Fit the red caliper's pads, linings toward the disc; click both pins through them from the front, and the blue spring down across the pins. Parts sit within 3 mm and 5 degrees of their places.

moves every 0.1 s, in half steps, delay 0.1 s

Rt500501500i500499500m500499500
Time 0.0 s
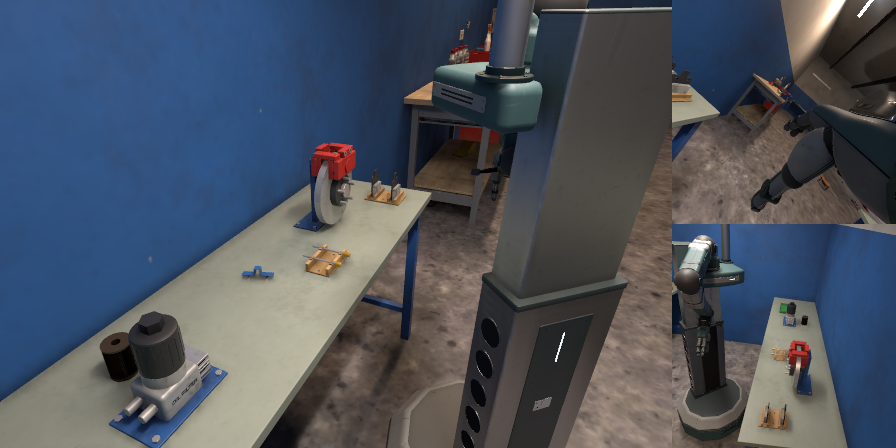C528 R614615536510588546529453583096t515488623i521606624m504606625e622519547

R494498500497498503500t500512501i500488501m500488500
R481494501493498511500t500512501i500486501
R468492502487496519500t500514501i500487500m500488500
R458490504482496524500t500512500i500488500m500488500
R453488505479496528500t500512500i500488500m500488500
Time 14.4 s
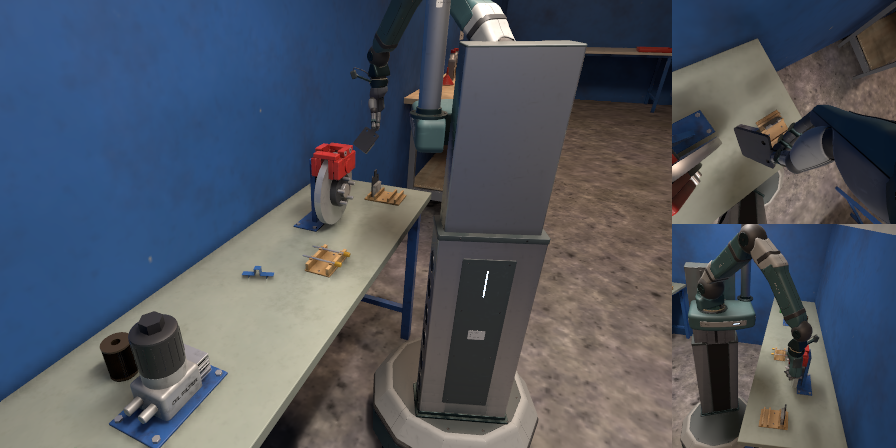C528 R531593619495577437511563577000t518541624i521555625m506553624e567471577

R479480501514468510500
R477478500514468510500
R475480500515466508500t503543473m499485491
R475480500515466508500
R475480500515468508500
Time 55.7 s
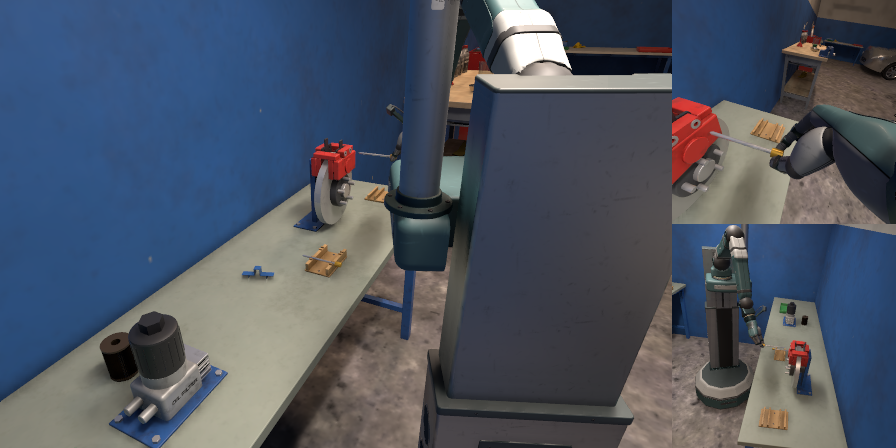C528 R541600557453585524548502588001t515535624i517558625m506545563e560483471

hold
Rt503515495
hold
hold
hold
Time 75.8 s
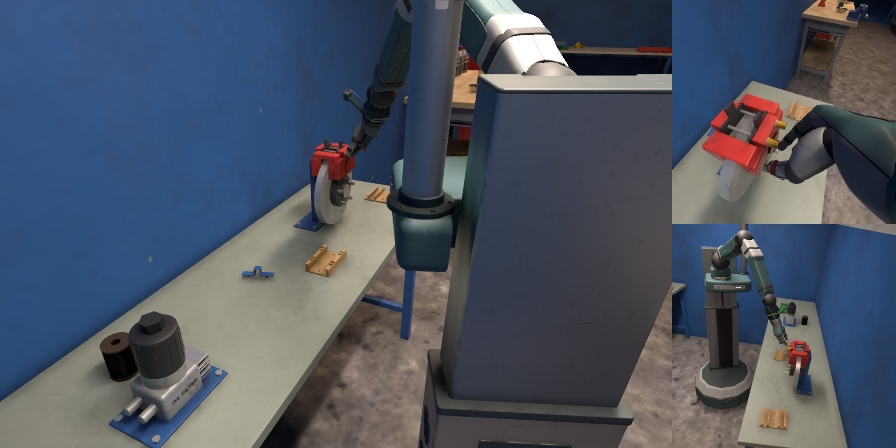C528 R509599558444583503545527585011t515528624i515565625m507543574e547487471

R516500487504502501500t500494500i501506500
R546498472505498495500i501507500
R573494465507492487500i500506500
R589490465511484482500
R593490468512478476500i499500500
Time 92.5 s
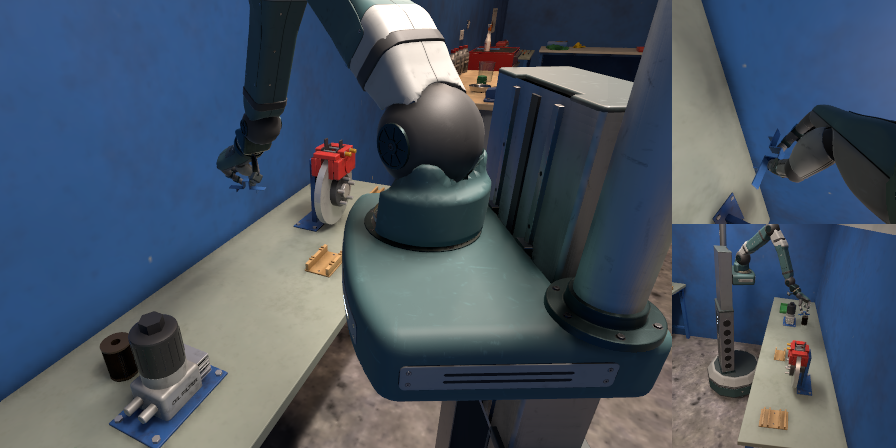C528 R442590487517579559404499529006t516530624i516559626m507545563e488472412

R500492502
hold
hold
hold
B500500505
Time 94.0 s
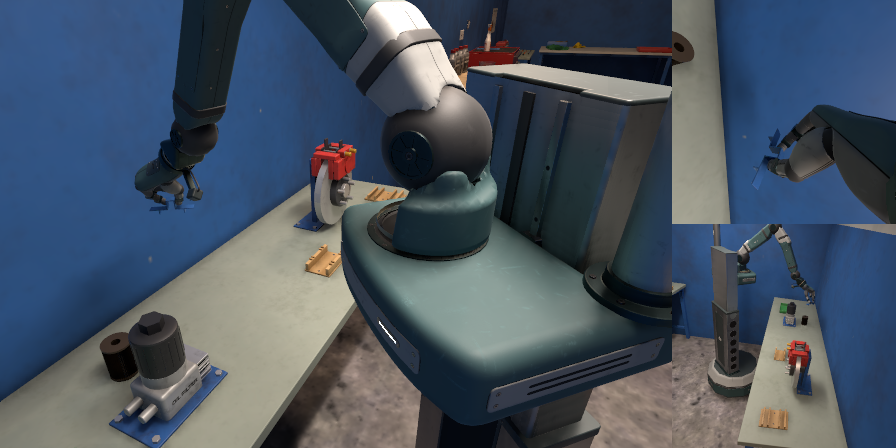C528 R403589444495579561400499492006t516530624i516559626m507545563e474471390

B500500580
R500500498500500500500 B500500579
B500500577
R500500500 B500500574
B500500570
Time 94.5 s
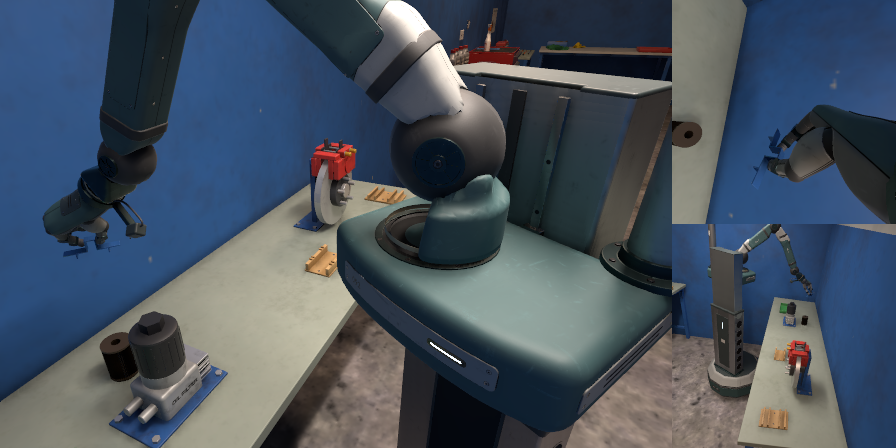C528 R384589401477579557407500464006t516530624i516559626m507545563e468471370

B500500564
B499500556
B499500548
R501500502 B500500539
B501500530
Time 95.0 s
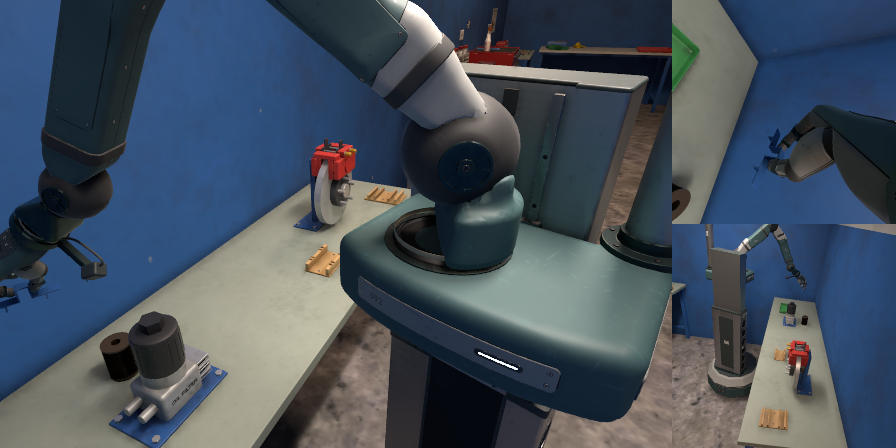C528 R380589370466579551416500446006t516530624i516559626m507545563e468471356

B500500519
B500500509
R501498502 B498500502
B495500500
B491500500
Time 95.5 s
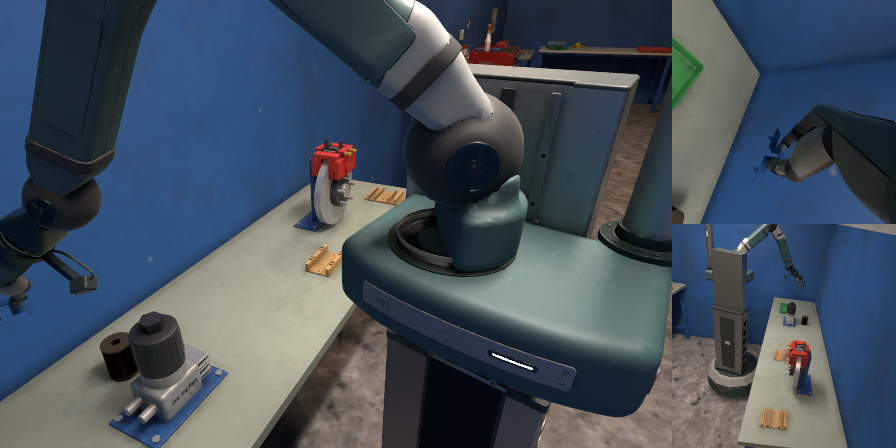C528 R380589365465579550418500443006t516530624i516559626m507545563e469471355

B487500501
B483500503
B480500504
B476500504
R500500500 B472500505
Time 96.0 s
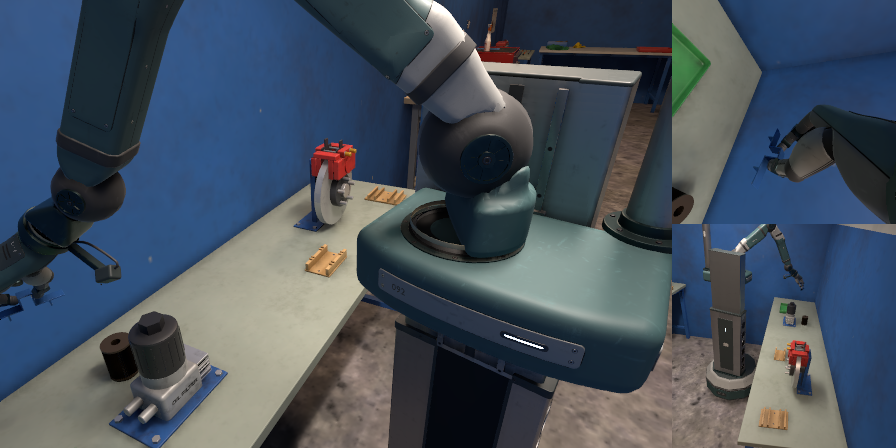C528 R386589371464579550419500442006t516530624i516559626m507545563e475471362

B468500506
B464500506
B461500506
B458500507
B455500507
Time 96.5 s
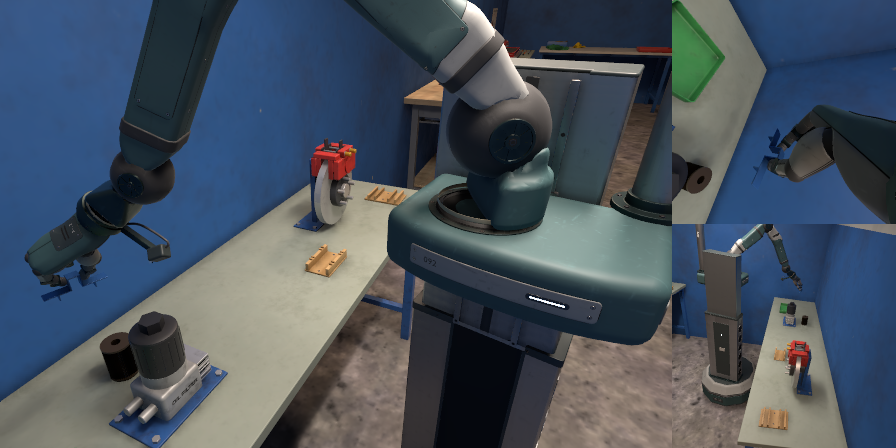C528 R398589384463579549420500440006t516530624i516559626m507545563e487471376

B451500507
B448500508
B445500509
B443499509
B440499509
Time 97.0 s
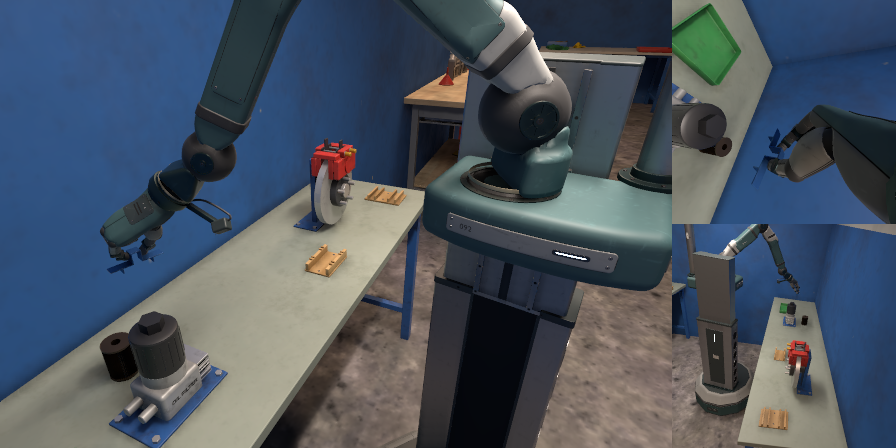C528 R415589402462579548422500438006t516530624i516559626m507545563e504471397

B438500508
B436500508
B434499511
B431499511
B430499509
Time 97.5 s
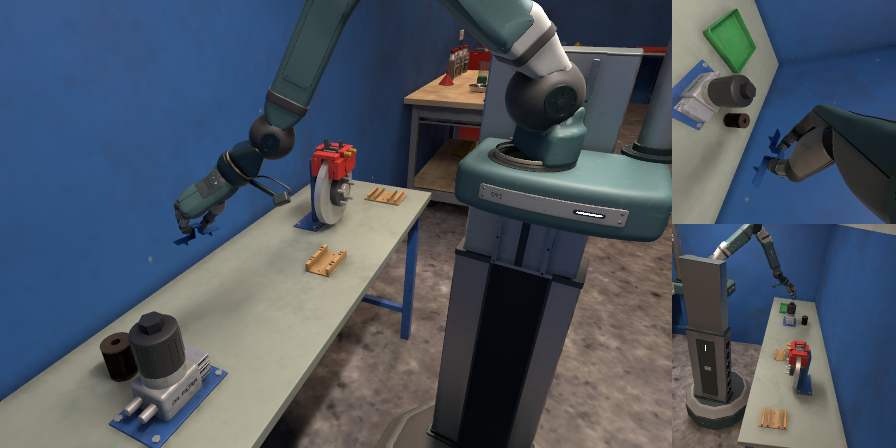C528 R435589426460579546424500435006t516530624i516559626m507545563e524471424

B428499509
B427499510
B426499510
B426499510
B425499510
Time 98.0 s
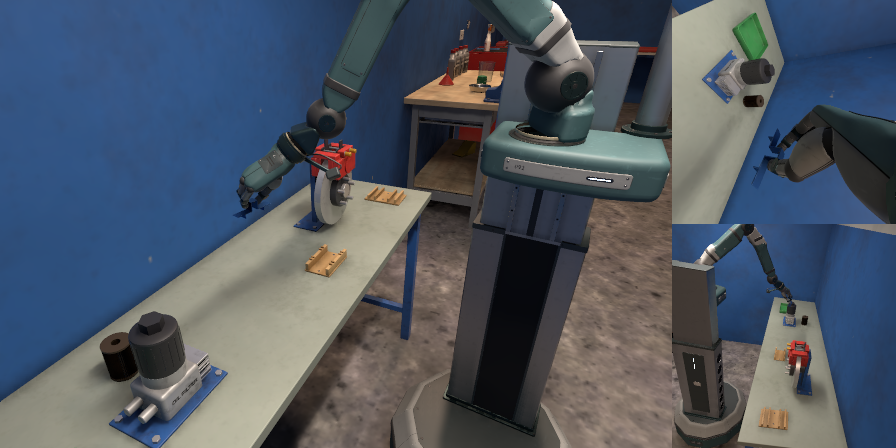C528 R457589454458579545427500432006t516530624i516559626m507545563e546471456

B425499510
B424499510
B424499510
B425499510
B425499511
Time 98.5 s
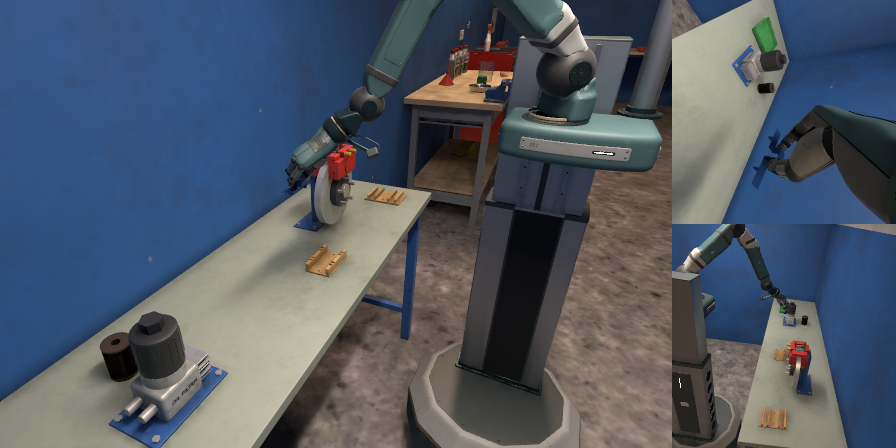C528 R478589484456579543430500429006t516530624i516559626m507545563e567471489

B425499510
B426499510
B428500510
B429500510
B430499511
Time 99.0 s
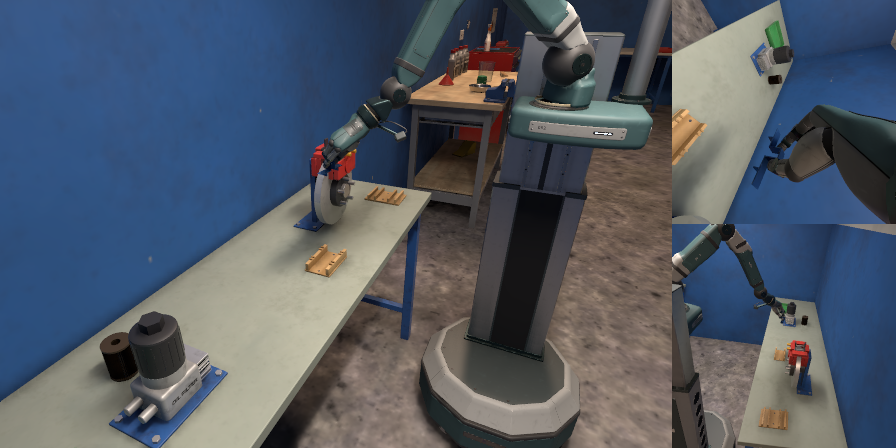C528 R497589514455579541432500427006t516530624i516559626m507545563e586471522

B431499511
B434499509
B435500508
B438500508
B440500509
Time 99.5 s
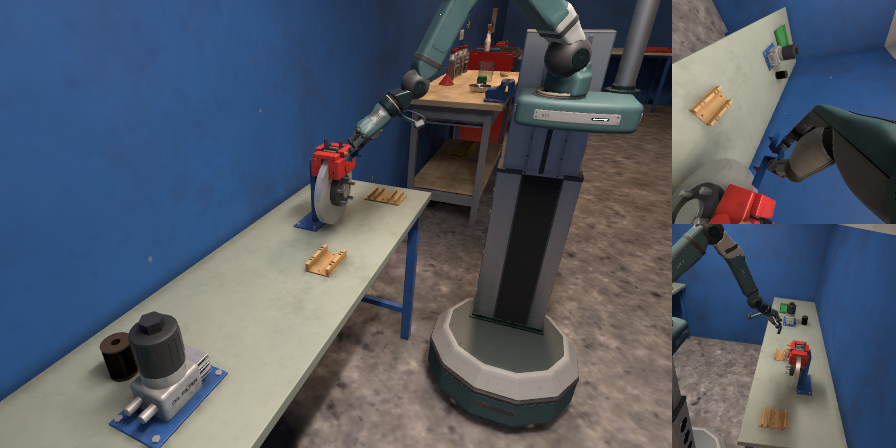C528 R513589541453579540435500424006t516530624i516559626m507545563e601471553

B442499510
B445499509
B448500507
B451500506
B454500507
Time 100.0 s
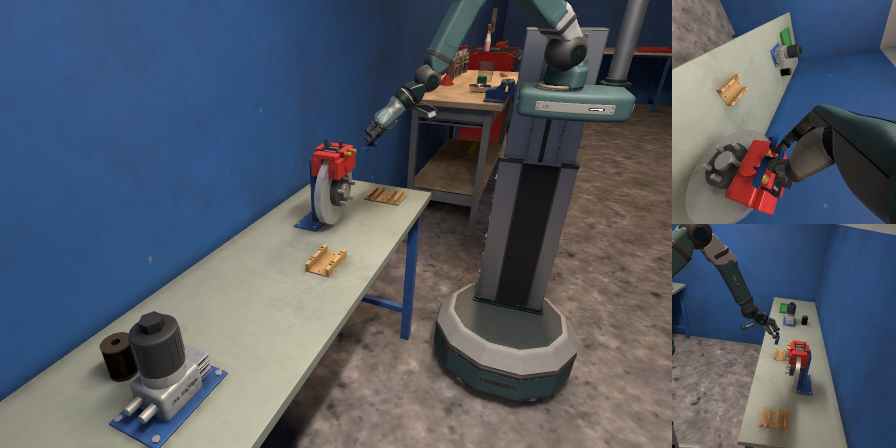C528 R526589563452579538437500422006t516530624i516559626m507545563e614471578

B458500507
B461500506
B465500506
B468500505
B471500504
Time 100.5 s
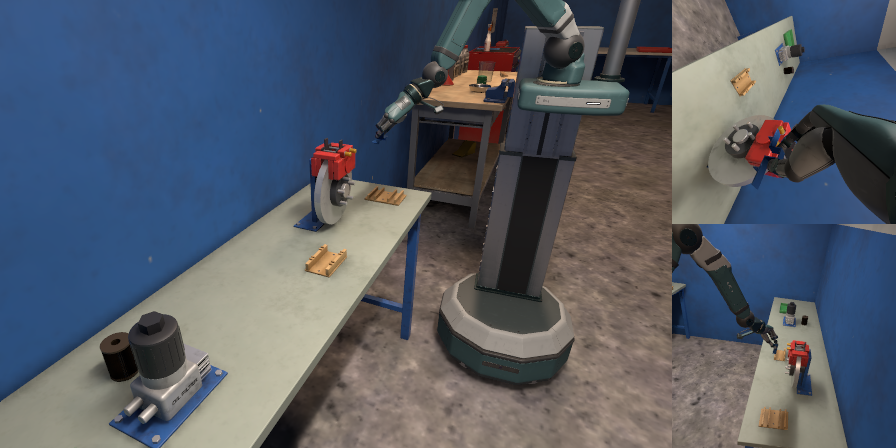C528 R535589579451579537439500421006t516530624i516559626m507545563e622471595

Rt500509498i502492498 B475500504
B479500503
B483500503
B487500502
B491500501
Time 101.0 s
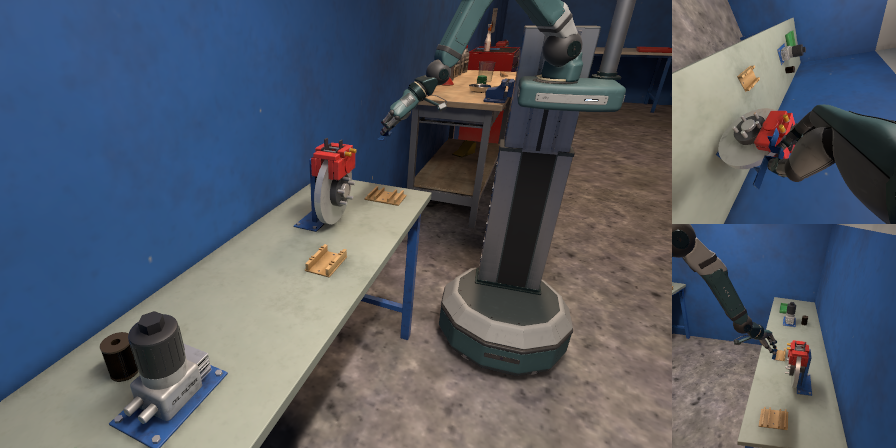C528 R539589588451579537440500420006t515531624i517560626m507545563e626471605

B495500501
hold
hold
hold
hold
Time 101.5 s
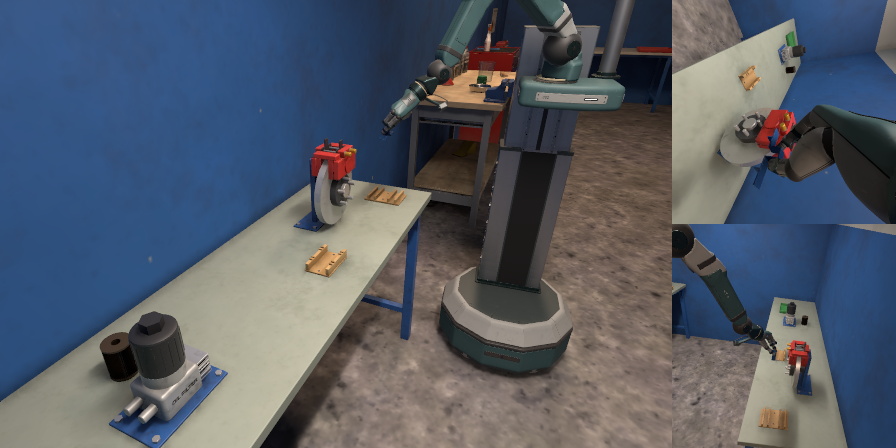C528 R539589588451579537440500420006t515531624i517560626m507545563e627471606

R483490496
R462480486
R443472480
R428464476500500498500
R416464473
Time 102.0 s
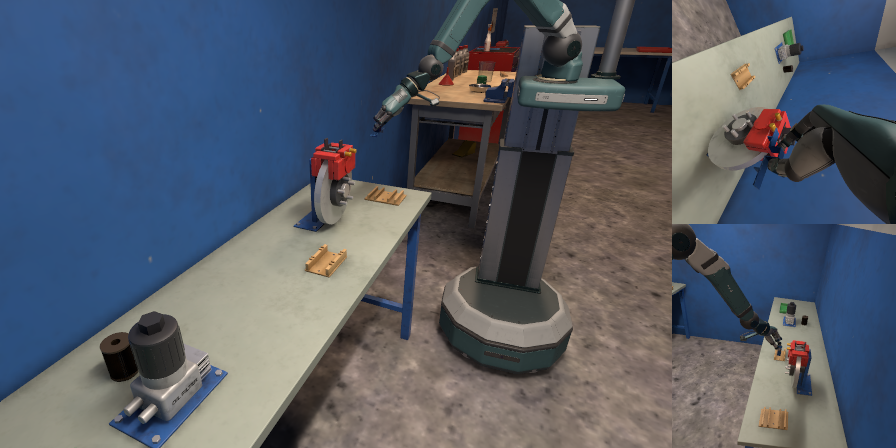C528 R528583585451579536440500420006t515531624i517560626m507545563e625473605

R413468470
R409478469500498500500
R411490469
R428518474500500500500
R447544481
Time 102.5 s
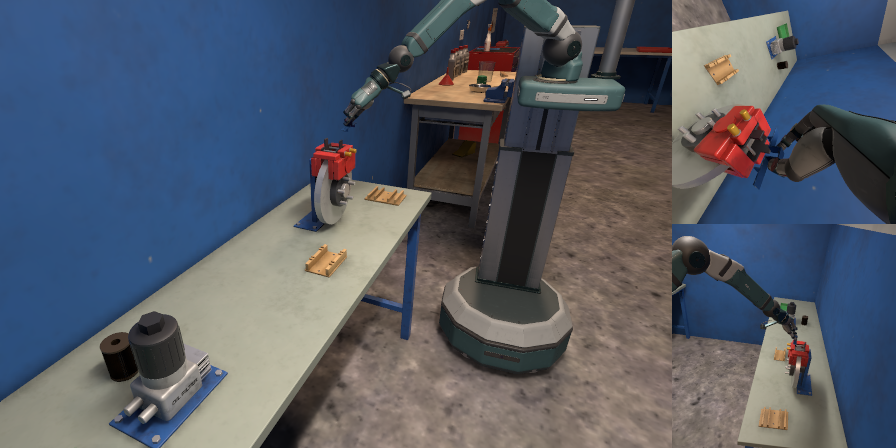C528 R505580577452580536441501419006t515531624i517560626m507545563e615486602

R472550489500500500500t501508498i500491497
R491540496
R502522499
R502508499
hold
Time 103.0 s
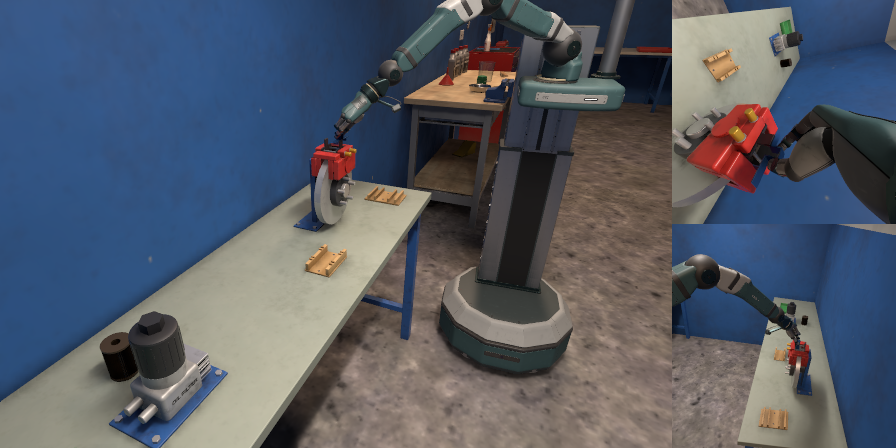C528 R501589576452580536441501419006t516531624i515560626m507545563e611494601

hold
hold
hold
hold
R491506496503496503500
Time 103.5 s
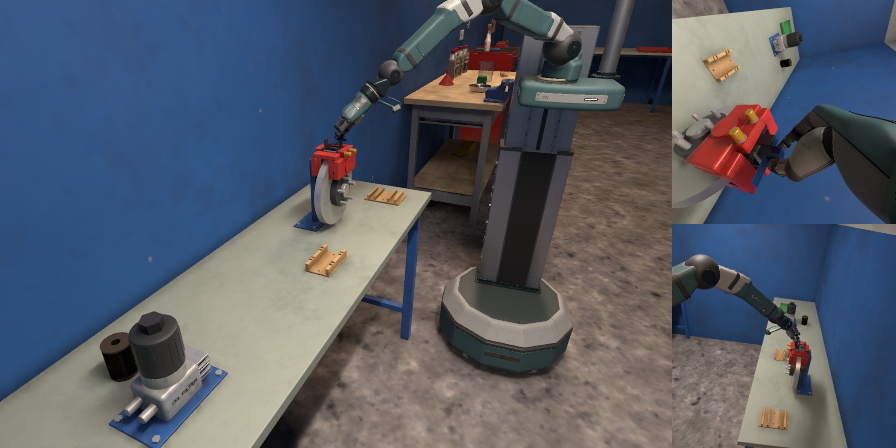C528 R501589576452580536441501419006t516531624i515560626m507545563e611494601

R480512491507492504500
R476518488507492504500
R480520489505494505500
R489522493
R499522498
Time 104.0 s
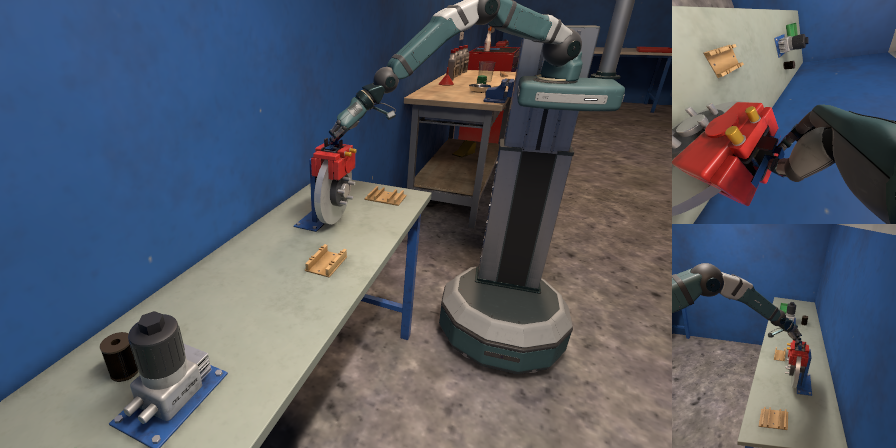C528 R496594574448577537445503416006t516531624i515560626m507545563e608502600

R500514498
hold
R500500500
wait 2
Rt500504499i501496499
Rt500499500i500499500
Rt500498500i500502500
Rt500496500i499504500
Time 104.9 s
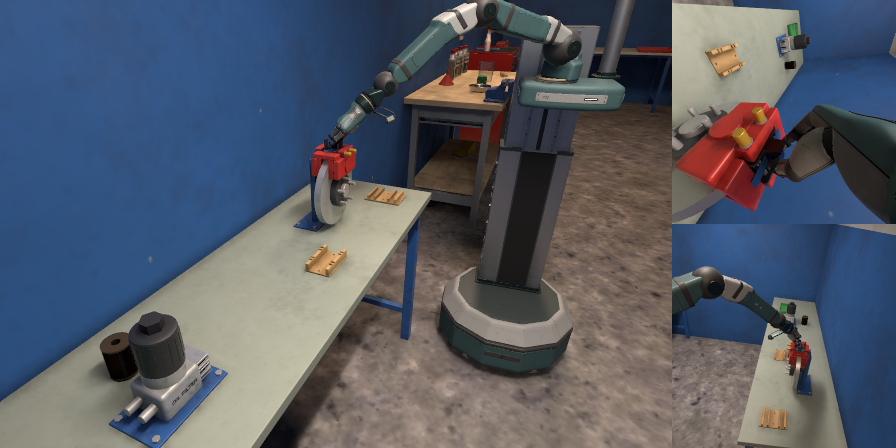C528 R496595573447577537445503416008t516529625i515561626m507545563e608503599

Rt500493500i499509499m500500502
Rt500495500m500500504
Rt499499500i500504500m500499504
Rm499499507
R502490500m499500504
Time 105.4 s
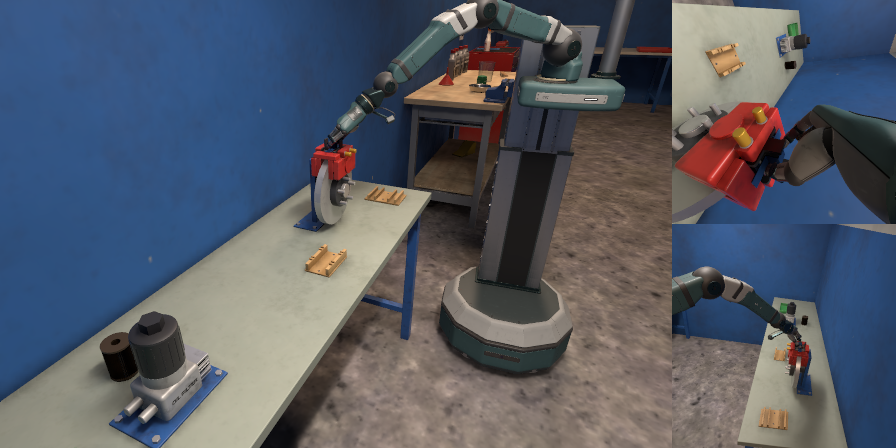C528 R496595573447577537445503416017t515525625i515569626m507544568e608503599

R503472503m500501504
R509468513m500500502
R520478526500502500500m500500502
R520500526m500500502
R511516515500502500500m500500502
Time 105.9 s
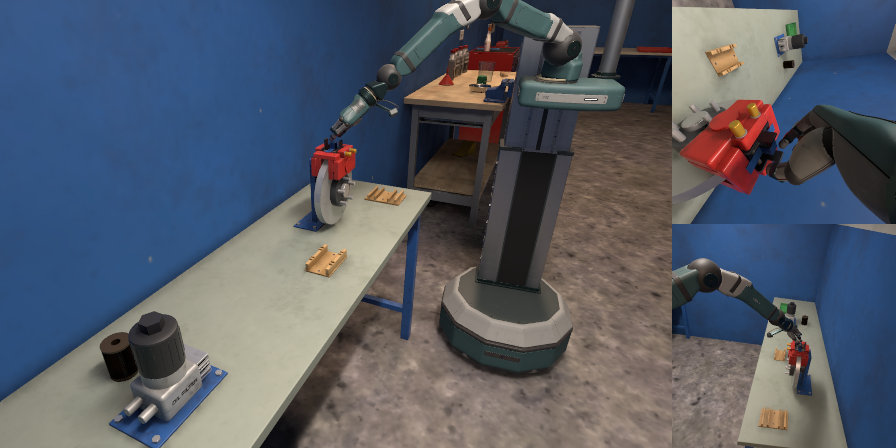C528 R499590577448576538444503417016t515525625i515569626m506544573e610496601

R502528507
R501534504
R501538504i501500500
R500536506i501499500
hold
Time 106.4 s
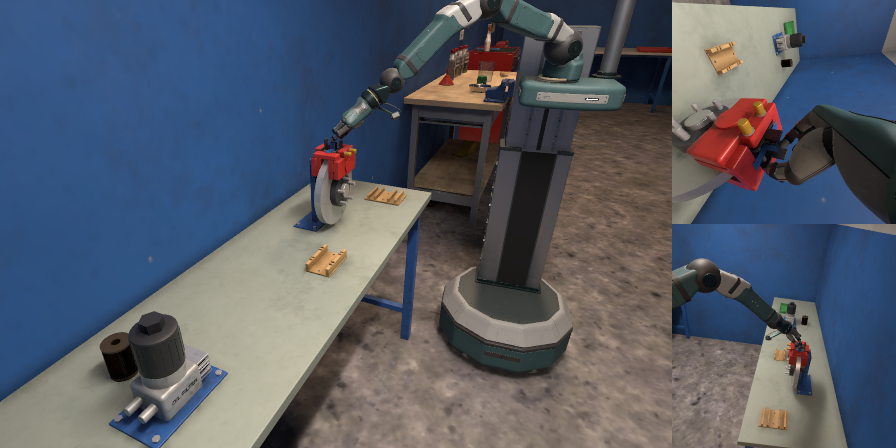C528 R500592578445575537444500417016t515525625i514568625m506544574e610497601

hold
R500512506
R502486507t500494500i501505500
R513454507t500484500i502517500
R528426511
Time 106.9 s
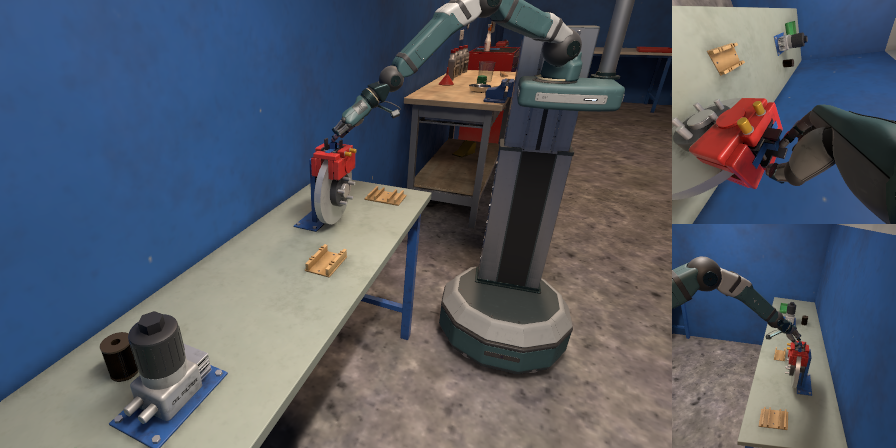C528 R501588578448576538444503417025t515519625i515575626m506544574e612493602

R556420516i500510500
R574428519500500498500i499501500
R584436519
R583442521
R570456518
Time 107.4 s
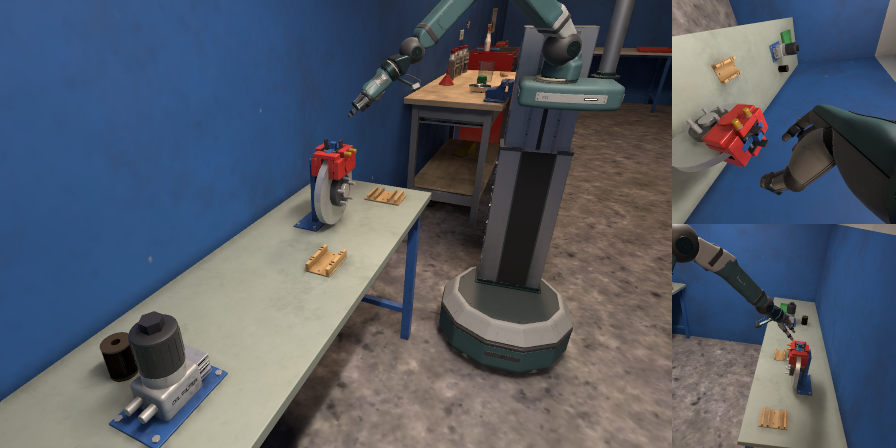C528 R520569583448576538444503417040t515509625i515584626m506544574e628470606

R548472512
R523486508
hold
hold
hold
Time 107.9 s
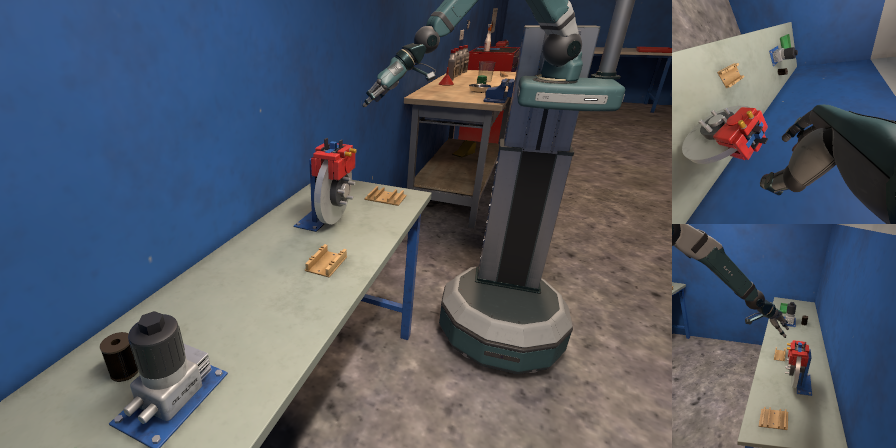C528 R527565584448577538444503417040t515509625i515584626m506544574e633465607

hold
hold
hold
hold
hold
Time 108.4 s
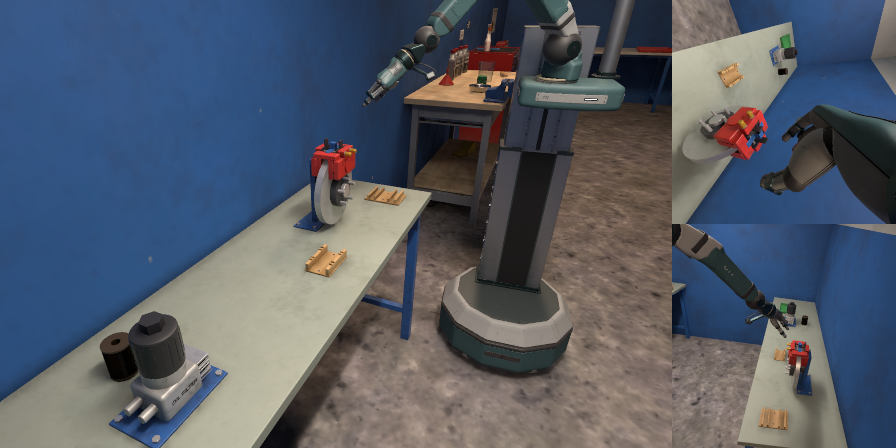C528 R526565585448577538444503417040t515509625i515584626m506544574e633465607

hold
hold
hold
hold
hold
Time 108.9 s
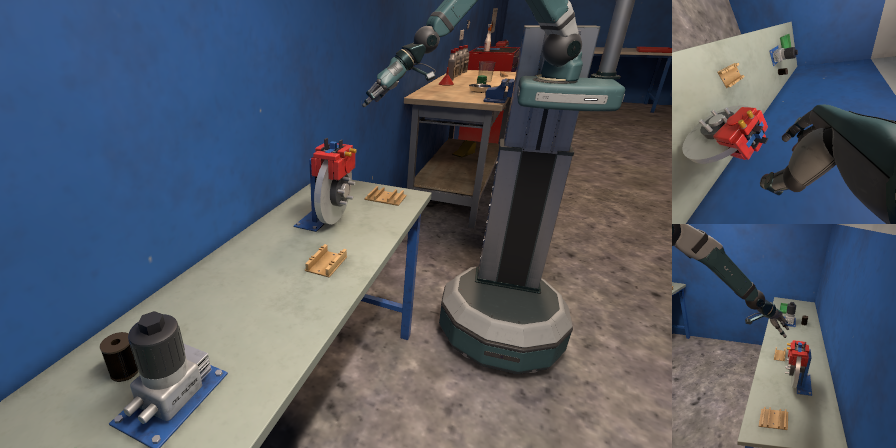C528 R526565585448577538444503417040t515509625i515584626m506544574e633465607

done
